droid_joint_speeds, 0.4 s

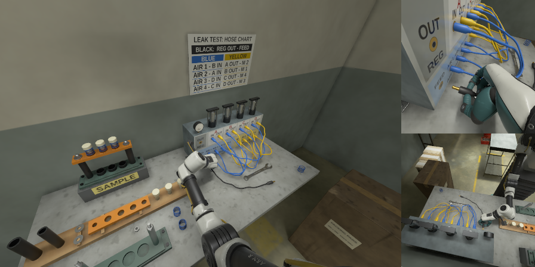R joints 32 -5 66 -45 -71 101, 625 -293 885, 47 -1 -88, 9 -99 5, 2, tips 18 34 106, 18 57 109, 6 45 62, -10 44 55, -22 42 51. Torso joints 379. Base. Head -22 33. Camera 84 -36 1500, 76 -31 -56, -38 -93 1

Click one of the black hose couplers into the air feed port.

[0.11, 0.00, -0.26, -0.04, 0.10, 0.12, 1.00, 0.000, -0.001, 0.002, -0.001, 0.002, 0.002, 0.000, 0.000, 0.000, 0.001, -0.003, 0.001, 0.000, 0.000, 0.000, 0.000, 0.000, 0.000, 0.000, 0.00, 0.00]
